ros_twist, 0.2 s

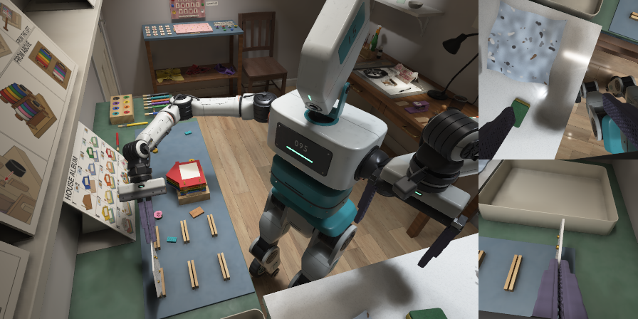R 603 -150 176, 33 67 -67, 89 -45 -2, 3. L 287 334 403, 0 0 -100, 0 -100 0, 128. Base. Camera 767 374 912, -53 -54 -65, -73 68 3

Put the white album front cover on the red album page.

right_twist: {linear: {x: -0.049, y: -0.094, z: 0.057}, angular: {x: 0.35, y: 0.11, z: -0.25}}
right_gripper: {position: 0.000}
left_twist: {linear: {x: 0.000, y: 0.000, z: 0.000}, angular: {x: 0.00, y: 0.00, z: 0.00}}
left_gripper: {position: 0.128}
cmd_vel: {linear: {x: 0.000, y: 0.000}, angular: {z: 0.00}}
